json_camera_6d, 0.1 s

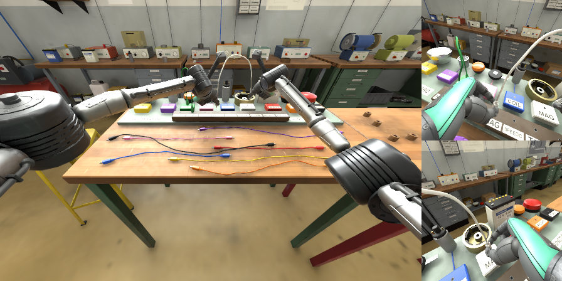R 195 -216 666, -41 22 88, 77 -44 47, 1, tips 14 35 124, 16 57 125, 7 45 63, -10 43 57, -22 41 51. L 20 -168 611, 54 33 78, 60 49 -63, 1, tips 14 -34 124, 16 -56 126, 6 -45 63, -10 -43 56, -22 -42 51. Base. Head 0 27. Camera 1221, 0 -77 -64
{"right": {"position": [0.195, -0.216, 0.666], "rotation": [-0.497, -0.868, -0.009, 0.766, -0.443, 0.466], "gripper": 0.001, "thumb": [0.014, 0.035, 0.124], "index": [0.016, 0.057, 0.125], "middle": [0.007, 0.045, 0.063], "ring": [-0.010, 0.043, 0.057], "little": [-0.022, 0.041, 0.051]}, "left": {"position": [0.020, -0.168, 0.611], "rotation": [0.587, -0.807, -0.071, 0.602, 0.493, -0.628], "gripper": 0.001, "thumb": [0.014, -0.034, 0.124], "index": [0.016, -0.056, 0.126], "middle": [0.006, -0.045, 0.063], "ring": [-0.010, -0.043, 0.056], "little": [-0.022, -0.042, 0.051]}, "base": [0.000, 0.000, 0.000], "head": [0.001, 0.471]}

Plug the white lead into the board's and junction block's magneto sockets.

{"right": {"position": [0.192, -0.211, 0.678], "rotation": [-0.433, -0.901, -0.026, 0.792, -0.394, 0.467], "gripper": 0.000, "thumb": [0.015, 0.038, 0.123], "index": [0.016, 0.054, 0.124], "middle": [0.007, 0.044, 0.065], "ring": [-0.010, 0.042, 0.058], "little": [-0.021, 0.041, 0.053]}, "left": {"position": [0.025, -0.161, 0.623], "rotation": [0.541, -0.833, -0.115, 0.609, 0.482, -0.630], "gripper": 0.000, "thumb": [0.015, -0.038, 0.123], "index": [0.017, -0.051, 0.125], "middle": [0.006, -0.045, 0.065], "ring": [-0.010, -0.042, 0.058], "little": [-0.021, -0.041, 0.053]}, "base": [0.000, 0.000, 0.000], "head": [0.000, 0.471]}
